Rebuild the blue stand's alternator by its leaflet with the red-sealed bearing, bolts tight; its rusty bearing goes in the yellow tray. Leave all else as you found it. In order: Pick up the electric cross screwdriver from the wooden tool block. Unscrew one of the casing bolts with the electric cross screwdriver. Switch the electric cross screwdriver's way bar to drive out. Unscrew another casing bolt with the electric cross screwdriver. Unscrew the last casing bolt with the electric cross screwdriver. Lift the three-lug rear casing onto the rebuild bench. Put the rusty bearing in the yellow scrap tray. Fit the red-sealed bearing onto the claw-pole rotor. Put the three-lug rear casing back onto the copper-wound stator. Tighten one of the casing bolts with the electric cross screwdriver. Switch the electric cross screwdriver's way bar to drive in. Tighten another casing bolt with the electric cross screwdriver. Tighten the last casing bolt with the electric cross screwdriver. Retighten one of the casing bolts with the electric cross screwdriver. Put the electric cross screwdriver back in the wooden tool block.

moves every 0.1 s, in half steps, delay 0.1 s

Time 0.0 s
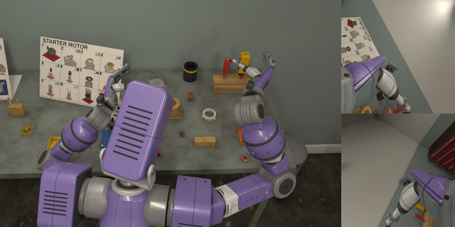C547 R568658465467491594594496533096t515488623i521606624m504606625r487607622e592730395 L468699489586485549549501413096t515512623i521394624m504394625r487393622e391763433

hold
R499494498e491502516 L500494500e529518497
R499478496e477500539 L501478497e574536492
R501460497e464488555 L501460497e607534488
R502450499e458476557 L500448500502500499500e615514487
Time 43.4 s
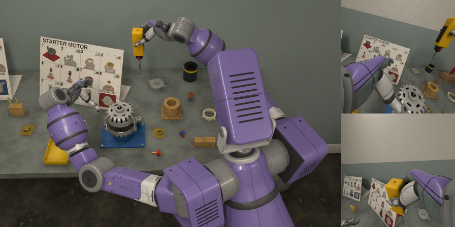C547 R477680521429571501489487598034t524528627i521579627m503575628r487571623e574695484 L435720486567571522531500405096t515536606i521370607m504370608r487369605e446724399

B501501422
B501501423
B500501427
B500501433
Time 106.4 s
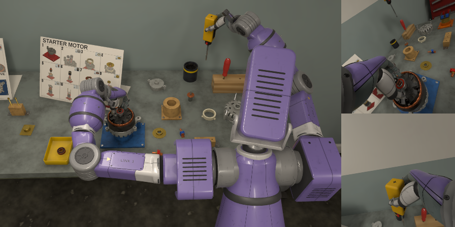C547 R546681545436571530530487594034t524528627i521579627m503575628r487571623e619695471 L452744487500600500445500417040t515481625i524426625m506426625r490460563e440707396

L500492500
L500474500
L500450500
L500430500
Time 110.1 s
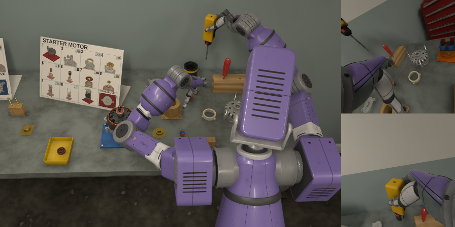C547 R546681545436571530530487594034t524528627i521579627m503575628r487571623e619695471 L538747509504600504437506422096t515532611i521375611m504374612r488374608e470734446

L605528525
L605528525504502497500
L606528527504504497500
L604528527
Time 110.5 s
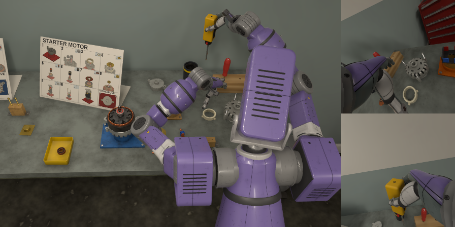C547 R546680545436571530530487594034t524528627i521579627m503575628r487571623e619695471 L560753515505600506436508424096t515532611i521375611m504374612r488374608e486738455

L603528525504504497500
L601528526
L597528525
L578522521502502500500
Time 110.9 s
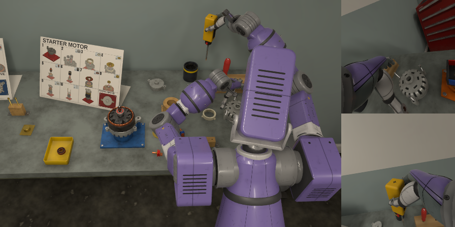C547 R546680545436571530530487594034t524528627i521579627m503575628r487571623e619695471 L579758519506600507434509425096t515532611i521375611m504374612r488374608e499739459

L545512511
L515504505
hold
hold
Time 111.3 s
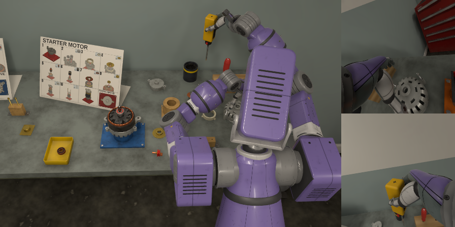C547 R546680545436571530530487594034t524528627i521579627m503575628r487571623e619695471 L587760521506600507434510426096t515532611i521375611m504374612r488374608e509739462

hold
L500518500
L500538502
L498552500e494520489
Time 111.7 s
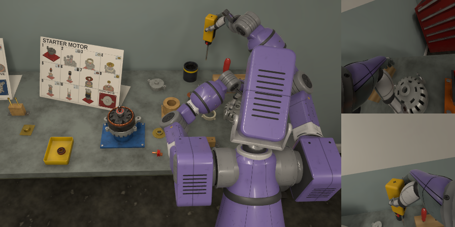C547 R546680545436571530530487594034t524528627i521579627m503575628r487571623e619695471 L587762521507599507434510426096t515532611i521375611m504374612r488374608e509739461

L500550500
L500546500
L500546500
L500540500
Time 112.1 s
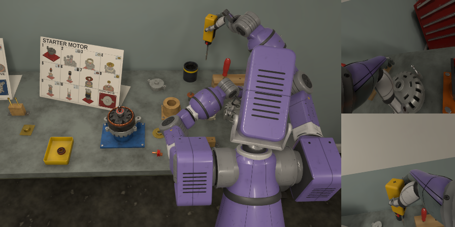C547 R546681545436571530530487594034t524528627i521579627m503575628r487571623e619695471 L587773522507599507434510426096t515532611i521375611m504374612r488374608e508745458

L500532498
L500524498
L500522500
L500516500
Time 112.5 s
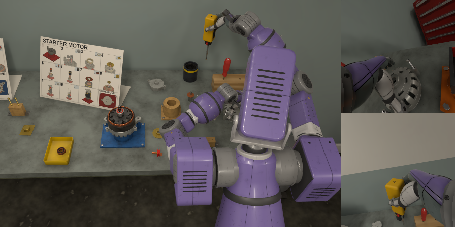C547 R546680545436571530530487594034t524528627i521579627m503575628r487571623e619695471 L587779522507599507434510426096t515532611i521375611m504374612r488374608e508747457

hold
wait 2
Lt500495504i500506504m500504504r500504504
hold
Lt500495503i500505504m500505504r500505504
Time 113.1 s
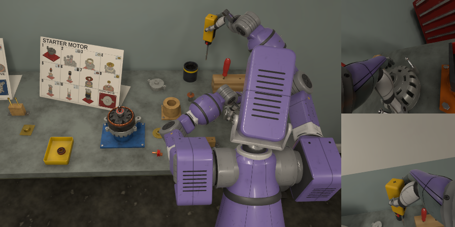C547 R546680545436571530530487594034t524528627i521579627m503575628r487571623e619695471 L587780522507599507434510426096t515532611i521376612m504375613r488374609e508748457

Li500504503m500506504r500506504
Li500504503m500506504r500506504
Li500505503m500505503r500505504
Lt500504497i500504503m500505503r500505503
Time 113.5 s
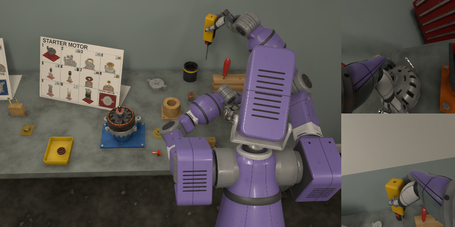C547 R546680545436571530530487594034t524528627i521579627m503575628r487571623e619695471 L587780522507599507434510426096t515527614i521382617m504382619r488382615e508748457

Li500504503m500505503r500505503
Lt500504498i500504503m500505503r500506503
Lt500502499i500501500m500500499r500505503
Lt500492505i500506502m500503500
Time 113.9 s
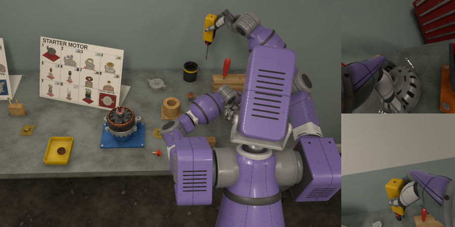C547 R546680545436571530530487594034t524528627i521579627m503575628r487571623e619695471 L588780522507599508434510426096t515530612i521386620m504387622r488388619e508747457

Lt501478511i500515504m500507501
Lt502462513i500525505m500513502
Lt503461510i499526505m500513502
Lt503461508i499531506m500518503r500502501
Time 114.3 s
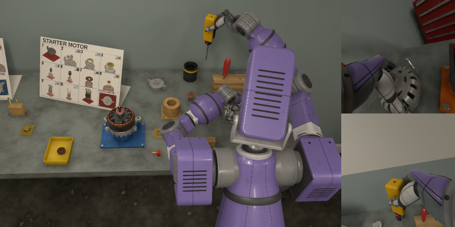C547 R546680545436571530530487594034t524528627i521579627m503575628r487571623e619695471 L587780522507599508434510426096t515520619i522391621m504390622r488391621e508747457

Lt502458506m500519503r500505501
Li499532506
Lt499459505r500507502
Lt498460505i499534505m501520502r500510502
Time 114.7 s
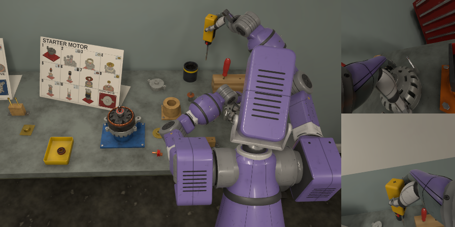C547 R546680545436571530530487594034t524528627i521579627m503575628r487571623e619695471 L587780522507599508434511426096t518518620i521390622m503390623r488393621e508747457

hold
Lt497461505r501509502
hold
L500494500t495461505r502509502
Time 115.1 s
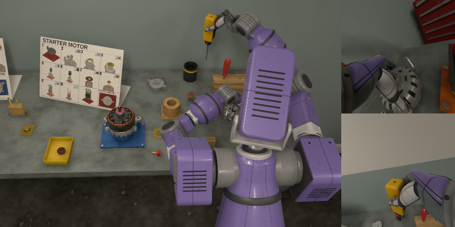C547 R546680545436571530530487594034t524528627i521579627m503575628r487571623e619695471 L587780521507599507433510426096t518518620i521390622m503390623r487393621e508747457

L500480500
L500464502
L500454502t494461504m502521502
L502452500502500500500
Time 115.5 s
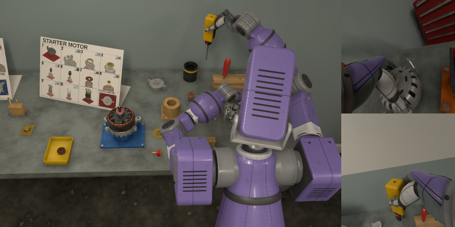C547 R546681546436571530530487594034t524528627i521579627m503575628r487571623e619695471 L587777522507600507434510426096t517519620i522390622m503390623r487393621e508746458

L502454498
L500464498t494463504i498535505r502508502
L500480500
L500492500
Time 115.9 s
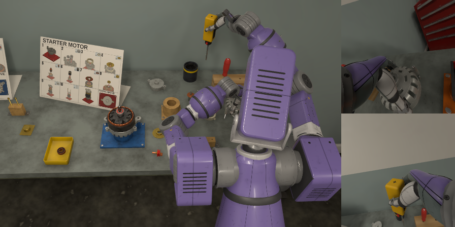C547 R546680545436571530530487594034t524528627i521579627m503575628r487571623e619695471 L587768522507599508434510426096t516518621i522390622m504389623r488392621e508743459

Lt494464504i497536505r502510503
hold
hold
Lt496465504r502512503
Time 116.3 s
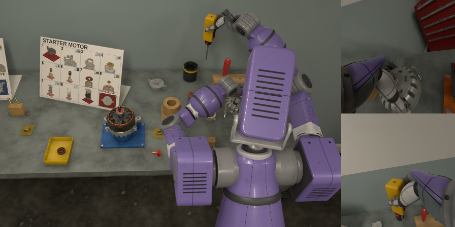C547 R546681545436571530530487594034t524528627i521579627m503575628r487571623e619695471 L587768522507599508434510426096t515518620i522390622m504389623r488392621e508743460

L498492498
L487464497
L470434492e471470510
L439430484e445472501
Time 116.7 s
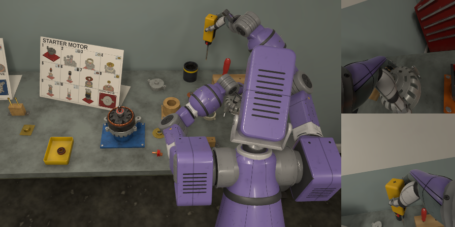C547 R546681546436571530530487594034t524528627i521579627m503575628r487571623e619695471 L586763521507599508434511426096t515518620i522390622m504389623r488392621e507742460

L415448477t496466504i497537505m502522502r502513503e426486487
L401458474498498498500e418492478
L398460472e417490472
L402460471e420488470
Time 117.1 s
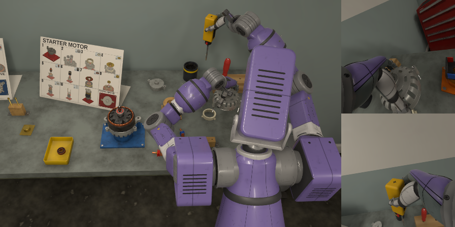C547 R546681545436571530530487594034t524528627i521579627m503575628r487571623e619695471 L566752516508599508434511425096t515518620i522390622m504389623r488392622e489737457

L403460473e424484467
L401462474
L396460473498500500500t497467504i496537505
L400460472
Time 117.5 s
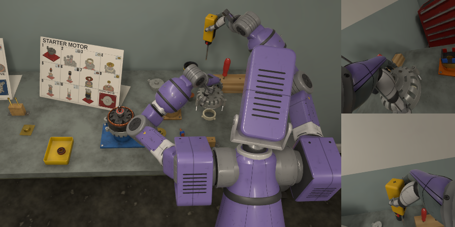C547 R546680545436571530530487594034t524528627i521579627m503575628r487571623e619695471 L548745511508599508434511425096t515518620i522390622m504389623r488392622e478735451

L401458474
L401460474498500498500
L398460472
L400460472
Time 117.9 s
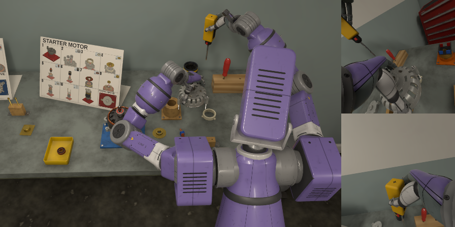C547 R546681545436571530530487594034t524528627i521579627m503575628r487571623e619695471 L525736505509599507434511425096t516518621i522390622m504389623r488393622e461730439

L401460474
L399460474i497538505m502522502r503513503
L400460472
L398458472498498500500
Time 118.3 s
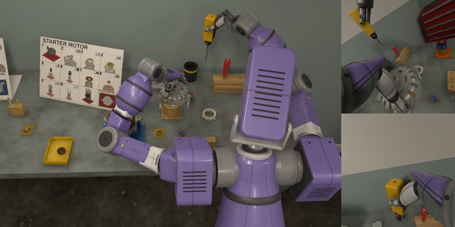C547 R546681545436571530530487594034t524528627i521579627m503575628r487571623e619695471 L507729500509599507434511425096t516518621i522390622m504389623r488393622e454726431

L400458472
L401460474
L401458474498500500500
L401460474
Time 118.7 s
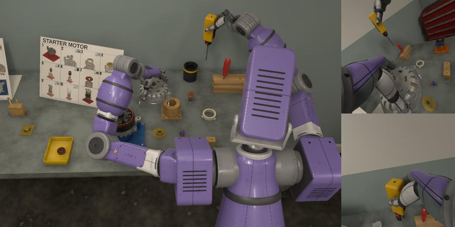C547 R546681545436571530530487594034t524528627i521579627m503575628r487571623e619695471 L484720494509599506435510425096t516518621i522390622m504389624r488393622e446719419

L403460473i497539505r503514503e485472468
L402460471e489472476
L400460472e493476487
L411474476498500500500e496482491
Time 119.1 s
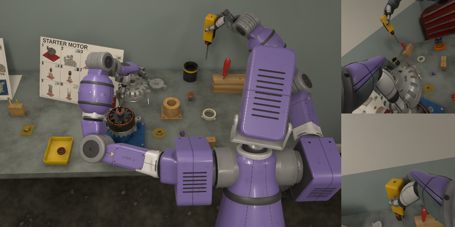C547 R546680545436571530530487594034t524528627i521579627m503575628r487571623e619695471 L466713489509599506435510425096t517518621i522390622m504389624r488393622e444715414

L427496481
L457532489
L482564493500498500500
L500576498
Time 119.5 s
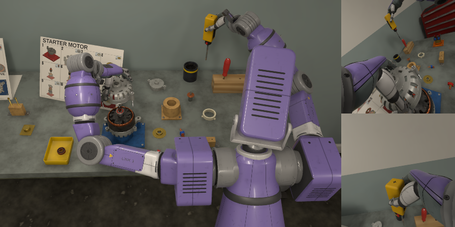C547 R546680545436571530530487594034t524528627i521579627m503575628r487571623e619695471 L453716486509599505435510425096t517518620i522390622m504389624r488393622e443712411

L502570498
L502566500
L500558498
L500538498
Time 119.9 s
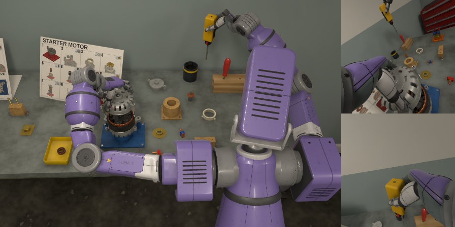C547 R546681545436571530530487594034t524528627i521579627m503575628r487571623e619695471 L453732486510599505435510424096t517518620i522390622m504389624r488393622e440711399

L500516498
L502502500t495466505i496540505m503521502
hold
hold
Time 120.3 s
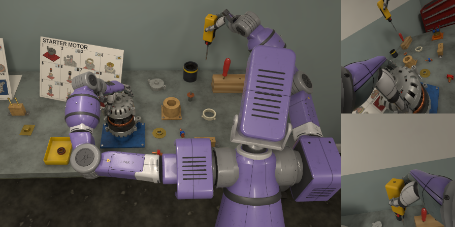C547 R546681545436571530530487594034t524528627i521579627m503575628r487571623e619695471 L453734486510599505435510425096t516519620i521390622m504390624r488393622e440710398

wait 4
L500496498
hold
hold
hold
L499506496500500502500
L499516496500502502500
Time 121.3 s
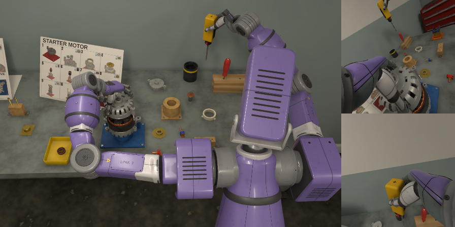C547 R546681545436571530530487594034t524528627i521579627m503575628r487571623e619695471 L453734486510599505435510424096t516520620i521391622m504390624r488394622e440710398

L499522496500502502500
L500524498
L500524498
L502522500
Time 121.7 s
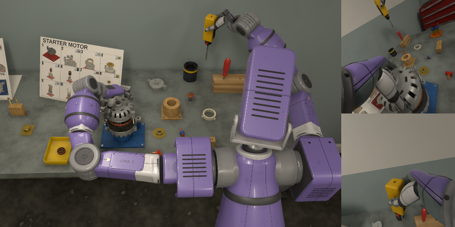C547 R546681545436571530530487594034t524528627i521579627m503575628r487571623e619695471 L453739486509599505435510425096t516520620i521391622m504391624r488394622e440707396

L502518500
L500514500
L500514498
L500512498
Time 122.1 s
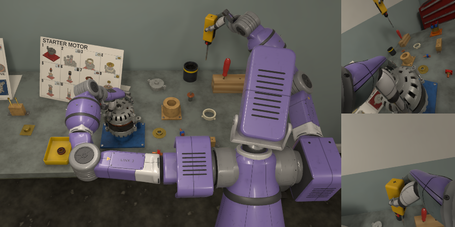C547 R546681545436571530530487594034t524528627i521579627m503575628r487571623e619695471 L453744486509599505435510425096t516520620i521391622m504391624r488394622e440706395

L502510498
L500514498
L500516498
L500510498
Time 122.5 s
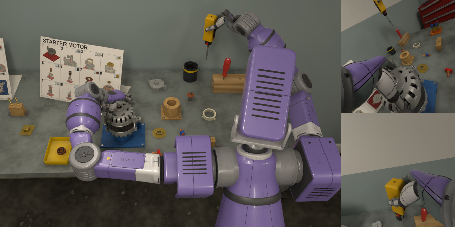C547 R546681546436571530530487594034t524528627i521579627m503575628r487571623e619695471 L453747486509599506435510425096t516520620i521391622m504390624r488394622e440706395

L500506498
L498506498
L498506498
hold
hold
